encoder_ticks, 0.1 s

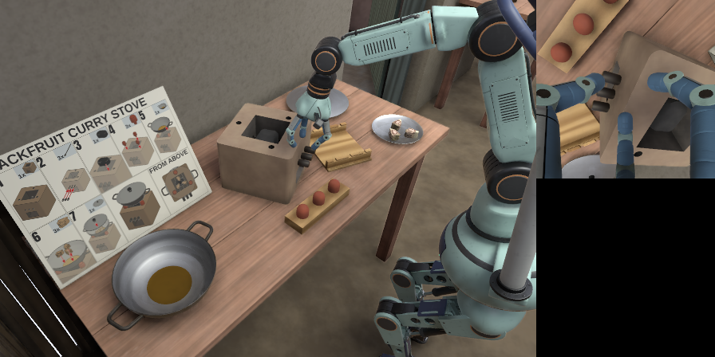R joints -14 9 93 2 58 11, 477 133 216, 14 11 -98, 99 2 14, 51, tips 0 -33 147, 29 17 146, -29 16 147. Torso joints 191. Base. Camera 117 963 899, 37 -64 -68, -87 -50 0
1889,2148,3111,2070,2712,2175,51,0,-33,147,29,17,146,-29,16,147,191,0,0,2048

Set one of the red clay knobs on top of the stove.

1922,2085,3250,2120,2609,2172,43,0,-30,146,26,15,146,-26,15,146,191,0,0,2048
